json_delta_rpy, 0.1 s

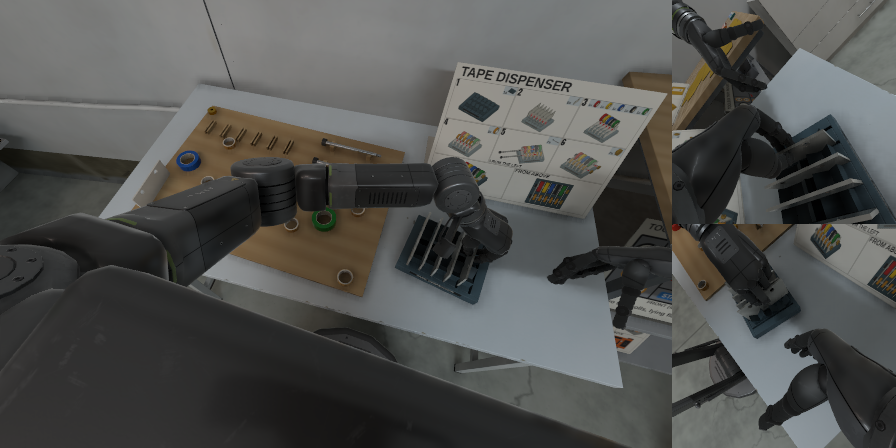R 333 -358 139, -71 27 -65, 68 53 -51, 96, tips 15 -12 123, 21 106 124, 4 106 125, -13 107 122, -28 104 102. L 388 -180 83, 9 -5 -100, 7 100 -4, 0, tips 14 -39 124, 24 -52 125, 6 -54 125, -10 -43 56, -22 -42 51. Base. Head 19 61. Camera 58 18 673, 45 16 -88, 32 -95 -1

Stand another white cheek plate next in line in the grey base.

{"left": {"position": {"x": 0.0, "y": -1.1, "z": -0.7}, "rotation": {"roll": 1.3, "pitch": -0.2, "yaw": 0.1}}}
